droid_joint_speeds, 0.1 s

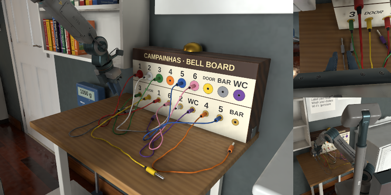R joints -44 47 -22 92 23 20 1, 648 288 95, 42 9 -90, 20 -98 0, 24. Torso joints 576. Camera 160 -542 394, 58 75 -32, 79 -61 1

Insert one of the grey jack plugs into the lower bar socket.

[0.18, 0.33, 0.20, -0.17, 0.03, -0.21, -0.08, 0.78, 0.001]
